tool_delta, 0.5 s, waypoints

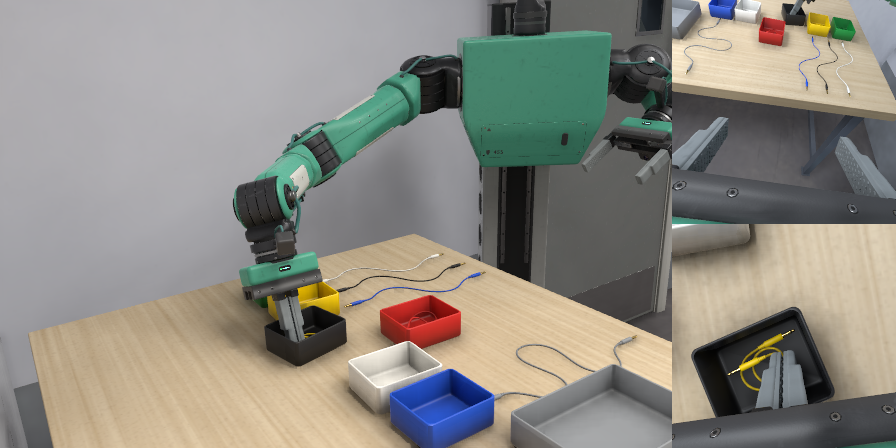R -87 448 842, 17 93 -31, -87 0 -49, 1. L 502 296 1145, -75 54 -38, -46 0 89, 110. Camera 467, -2 31 95, 100 6 0

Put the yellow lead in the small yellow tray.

R506500486500500500499 L500500500500500500500
